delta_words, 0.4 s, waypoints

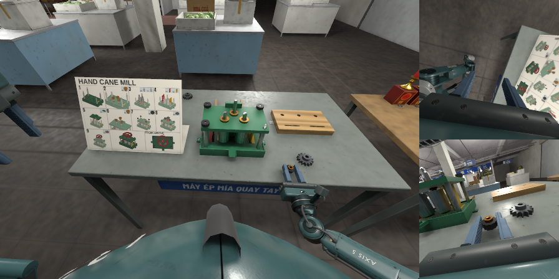R 303 507 343, 6 1 100, 100 1 -6, 30. L -367 225 208, -1 100 0, 3 0 100, 60. Base. Head 3 46. Camera 1343, 0 72 70, 100 0 0

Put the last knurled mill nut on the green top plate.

R up 12 tipnear 1 tipright 27 close 30
